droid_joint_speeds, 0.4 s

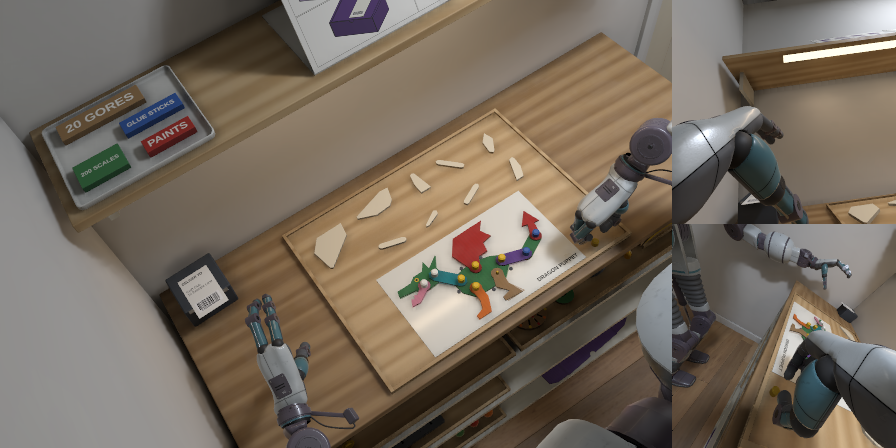R joints 89 90 -110 120 110 -40 -64, 398 -384 41, 1 -1 -100, 27 96 0, 10, tips 24 37 133, 26 80 136, 8 54 92. L joints 5 32 0 112 -69 11 125, 661 268 170, 74 -54 -40, -52 -9 -85, 119, tips 22 14 152, 30 -130 154, 6 -130 154. Torso joints 556. Base. Camera 26 432 1402, 50 -27 -83, -65 -74 -16

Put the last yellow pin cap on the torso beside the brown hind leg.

[-0.11, -0.08, -0.05, -0.07, 0.01, 0.14, -0.08, 0.93, 0.000, 0.004, 0.000, 0.001, -0.005, 0.000, 0.000, 0.000, 0.000, 0.00, 0.00, 0.00, 0.00, 0.00, 0.00, 0.00, 0.00, 0.000, 0.000, 0.000, 0.000, 0.000, 0.000, 0.000, 0.000, 0.000, 0.000, 0.000, 0.000, 0.000]
